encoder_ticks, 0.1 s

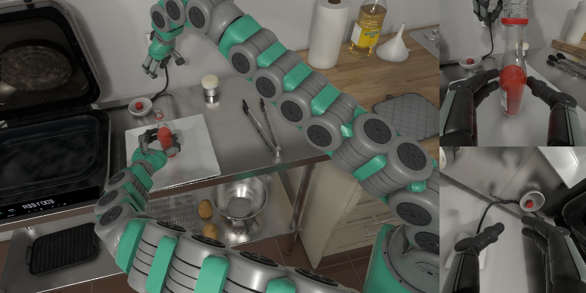R joints 12 24 0 -2 2 30 -94, 920 -393 169, 47 -6 -88, 14 99 0, 28, tips 0 -23 145, 12 22 147, -12 23 147. L joints -47 19 29 13 57 20 -27, 780 -206 90, 27 -93 -24, -96 -27 -2, 44, tips 0 31 145, 12 -30 147, -12 -30 146. Camera 303 232 746, 36 -55 -76, -88 -48 -7
2182,2317,2053,2025,2071,2386,975,28,0,-23,145,12,22,147,-12,23,147,1511,2262,2383,2198,2702,2276,1738,44,0,31,145,12,-30,147,-12,-30,146

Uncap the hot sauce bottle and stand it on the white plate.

2182,2317,2053,2024,2072,2386,975,28,0,-23,145,12,22,147,-12,23,147,1511,2263,2383,2197,2702,2276,1738,62,0,42,145,12,-41,147,-12,-41,146
